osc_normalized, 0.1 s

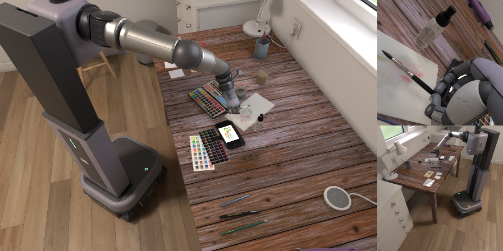R 293 -559 788, 6 -5 -100, -61 -79 0, 0, tips 15 30 90, 16 44 92, 6 37 54, -8 35 49. Camera -445 -796 1635, 53 34 -78, 52 -85 -2

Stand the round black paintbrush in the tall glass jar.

[0.000, 0.000, 0.000, 0.000, 0.000, 0.000, 0.99, 0.000, 0.000, 0.000, 0.000, 0.000, 0.000, 0.000, 0.000, 0.000, 0.000, 0.000, 0.000]
